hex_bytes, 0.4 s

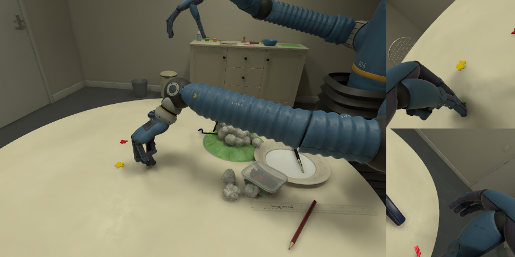R -22 95 968, 0 100 0, -99 0 16, 116, tips 15 -27 139, 23 111 142, 6 111 142, -11 111 137. L -128 416 540, 0 100 0, 87 0 48, 0, tips 16 -29 144, 15 -44 141, 6 -35 78, -9 -34 59. Camera 433, 1 48 88, 100 -2 0

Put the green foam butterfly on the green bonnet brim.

8008008008008008000008008008008008008008008008008008008007FE8007C5800800800FFF8008008008008008008008008008007F47F6
